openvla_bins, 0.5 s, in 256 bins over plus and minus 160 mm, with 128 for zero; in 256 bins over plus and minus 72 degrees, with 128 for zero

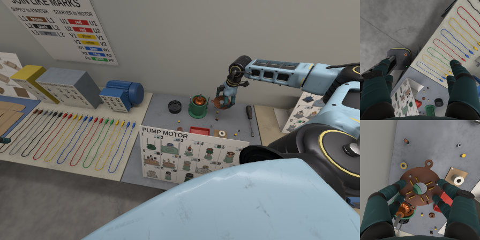R 241 -109 688, 1 46 89, 18 87 -46, 60, tips 19 -34 131, 19 42 133, -19 34 131, -19 -42 132. L -495 115 320, 0 54 84, -44 -76 49, 112, tips 19 66 131, 19 -66 131, -19 -66 131, -19 66 131. Base. Head -26 57. Camera 686, 0 -54 -84

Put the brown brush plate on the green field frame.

55 88 123 122 118 111 103 128 128 128 128 128 128 128 128 128 128 128 128 128 128 128 128 128 128 255 128 128 128 128 128 128 128 128 128 128 128 128 128 128 128 128 128
